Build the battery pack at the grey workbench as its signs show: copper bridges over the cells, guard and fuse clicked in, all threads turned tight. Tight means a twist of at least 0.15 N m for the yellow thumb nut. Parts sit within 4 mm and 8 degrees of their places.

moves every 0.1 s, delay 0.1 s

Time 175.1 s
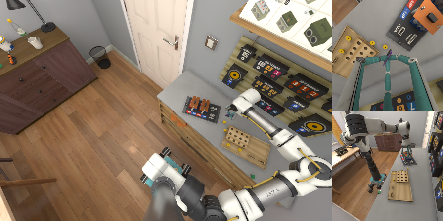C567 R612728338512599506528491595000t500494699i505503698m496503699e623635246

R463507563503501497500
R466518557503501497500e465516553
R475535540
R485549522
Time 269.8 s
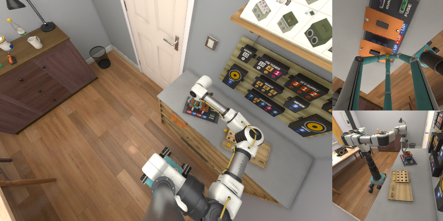C567 R553741362500600500431500428008t500489699i510504699m492506699e598669282

R499503500500583500500m498499501e499507500
R499503500500583500500i499502501m497499501
R499503500500583500500
R498503500500583500500i499503501m497498501
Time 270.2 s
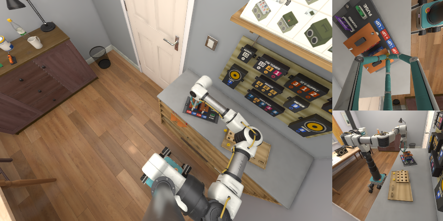C567 R553741362500600500400500508008t500489699i510504699m492505699e598671282

R499503500500583500500e499510499
R499503500500583500500m497499501
R499503500500583500500
R499503500500583500500i499504501m496499501e498509500
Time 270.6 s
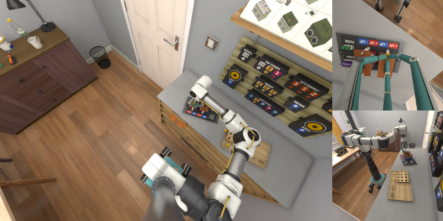C567 R553741362500600500443500582008t500489700i509504699m492505699e598674282

R499503500500582500500t500501500m496500501
R499503500500582500500i499505501
R499503500500583500500i500505501
R499503500500583500500
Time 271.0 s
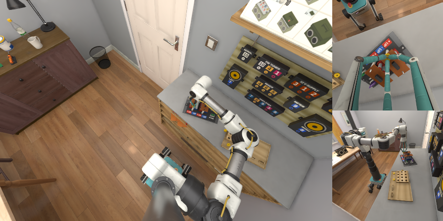C567 R553741362500600500526500597008t500489700i508506699m491505699e597677282

R499503500500583500500e497514499
R500503499500583500500i502503501m497500501
R500503499500583500500t500502500
R499503498500583500500
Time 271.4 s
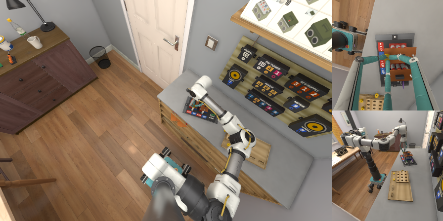C567 R553741362500600500591500541008t500489700i508506699m491507699e596681281

R499503499500583500500t500502499i502502501m497498501e494516499
R499503499500579500500i503502501
R499503499500559500500m496497501
Rm497497501
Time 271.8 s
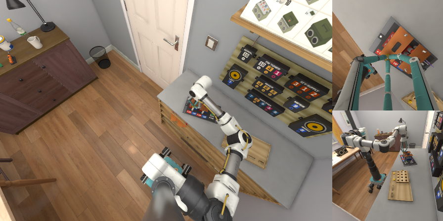C567 R553741362500600501595500468008t500491699i509505699m491506699e595684281

Rt500499500
Ri500501500
Ri499498499m496497501
Rt500499501
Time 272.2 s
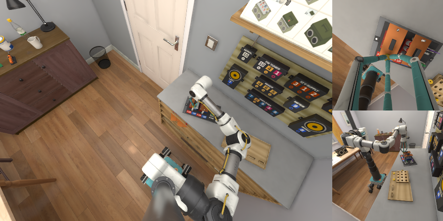C567 R553741362501600500587500450008t500490699i510506700m492506699e594686281

hold
R497499500m495497502
R497496500500498500500t500498501
R498496499499479500500
R498497499500458500500m497500501
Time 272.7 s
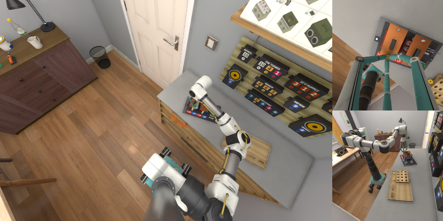C567 R553741362500600500587500452010t500489700i510506699m489503700e593686281

R499498499500440500500t500501499m501502499e507485500
R499498500500432500500m503502499
R499498500500428500500m503502499
R498499500500427500500
